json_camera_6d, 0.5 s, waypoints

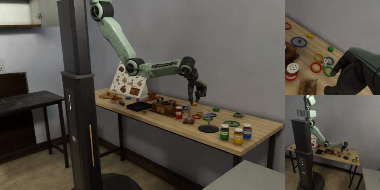R 304 30 1534, -3 94 33, 74 -20 64, 16, tips 20 31 148, 20 82 150, 7 52 90, -13 48 80. Base. Camera 1391, -3 -97 -25
{"arm": {"position": [0.304, 0.030, 1.534], "rotation": [-0.673, -0.267, 0.690, 0.739, -0.203, 0.643], "gripper": 0.016, "thumb": [0.020, 0.031, 0.148], "index": [0.020, 0.082, 0.150], "middle": [0.007, 0.052, 0.090], "ring": [-0.013, 0.048, 0.080]}, "base": [0.000, 0.000, 0.000]}

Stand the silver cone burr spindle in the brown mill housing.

{"arm": {"position": [0.312, 0.047, 1.532], "rotation": [-0.671, -0.256, 0.696, 0.741, -0.204, 0.640], "gripper": 0.017, "thumb": [0.020, 0.031, 0.148], "index": [0.020, 0.082, 0.150], "middle": [0.007, 0.052, 0.090], "ring": [-0.013, 0.048, 0.080]}, "base": [0.000, 0.000, 0.001]}
